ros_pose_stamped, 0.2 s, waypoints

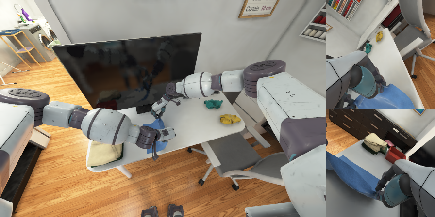R 639 -19 393, 0 0 -100, -19 98 0, 0, tips 24 54 151, 32 71 155, 5 65 152. L 438 -56 405, 29 3 -96, -38 92 -8, 0, tips 17 -52 152, 30 -61 154, 6 -67 154. Base. Head -5 48. Camera 103 -7 1073, 67 -6 -74, -9 -100 0
right_pose: {position: {x: 0.6392, y: -0.0186, z: 0.3931}, orientation: {x: -0.094, y: 0.996, z: 0.001, w: 0.003}}
right_gripper: {position: 0.0000}
right_thumb: {thumb_x: 0.0245, thumb_y: 0.0541, thumb_z: 0.1508}
right_index: {index_x: 0.0319, index_y: 0.0711, index_z: 0.1547}
right_middle: {middle_x: 0.0054, middle_y: 0.0647, middle_z: 0.1520}
left_pose: {position: {x: 0.4379, y: -0.0562, z: 0.4052}, orientation: {x: -0.197, y: 0.969, z: -0.013, w: 0.149}}
left_gripper: {position: 0.0000}
left_thumb: {thumb_x: 0.0168, thumb_y: -0.0521, thumb_z: 0.1521}
left_index: {index_x: 0.0299, index_y: -0.0609, index_z: 0.1544}
left_middle: {middle_x: 0.0059, middle_y: -0.0672, middle_z: 0.1535}
base: {forward: 0.0000, left: 0.0000, turn_left: 0.000}
head: {pan: -0.086, tilt: 0.836}

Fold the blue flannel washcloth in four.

right_pose: {position: {x: 0.6428, y: -0.0383, z: 0.3761}, orientation: {x: -0.094, y: 0.996, z: 0.000, w: 0.003}}
right_thumb: {thumb_x: 0.0255, thumb_y: 0.0801, thumb_z: 0.1378}
right_index: {index_x: 0.0291, index_y: 0.0480, index_z: 0.1446}
right_middle: {middle_x: 0.0061, middle_y: 0.0586, middle_z: 0.1490}
left_pose: {position: {x: 0.4407, y: -0.0758, z: 0.3879}, orientation: {x: -0.196, y: 0.969, z: -0.014, w: 0.150}}
left_thumb: {thumb_x: 0.0252, thumb_y: -0.0844, thumb_z: 0.1373}
left_index: {index_x: 0.0282, index_y: -0.0371, index_z: 0.1434}
left_middle: {middle_x: 0.0065, middle_y: -0.0580, middle_z: 0.1486}
base: {forward: -0.0002, left: 0.0000, turn_left: 0.000}
